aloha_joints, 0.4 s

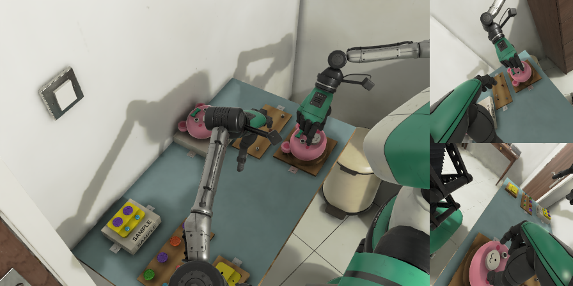R joints 102 85 -104 113 124 -64 -73, 388 -272 90, 0 4 -100, 2 100 4, 37, tips 15 10 125, 15 81 125, 6 43 74, -10 40 65, -21 39 59. L joints 95 30 -74 99 99 -69 -15, 455 -51 224, 0 0 -100, -11 99 0, 96, tips 15 28 114, 21 -121 114, 4 -123 115, -13 -122 111, -28 -117 92. Torso joints 228. Base. Camera 107 513 1044, 41 -49 -77, -82 -57 -7
[1.653, 0.517, -1.289, 1.735, 1.724, -1.205, -0.264, 1.00, 0.015, 0.028, 0.114, 0.021, -0.121, 0.114, 0.004, -0.123, 0.115, -0.013, -0.122, 0.111, -0.028, -0.117, 0.092, 1.774, 1.491, -1.821, 1.974, 2.165, -1.117, -1.274, 0.39, 0.015, 0.010, 0.125, 0.015, 0.081, 0.125, 0.006, 0.043, 0.074, -0.010, 0.040, 0.065, -0.021, 0.039, 0.059, 0.228, 0.000, 0.000, 0.000]

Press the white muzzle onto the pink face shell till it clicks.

[1.653, 0.517, -1.289, 1.735, 1.723, -1.205, -0.263, 1.00, 0.015, 0.029, 0.113, 0.021, -0.122, 0.114, 0.004, -0.123, 0.115, -0.013, -0.122, 0.112, -0.028, -0.118, 0.091, 1.757, 1.449, -1.809, 2.012, 2.169, -1.061, -1.219, 0.36, 0.015, 0.012, 0.124, 0.015, 0.081, 0.125, 0.006, 0.043, 0.074, -0.010, 0.040, 0.066, -0.021, 0.039, 0.059, 0.228, 0.000, 0.000, 0.000]
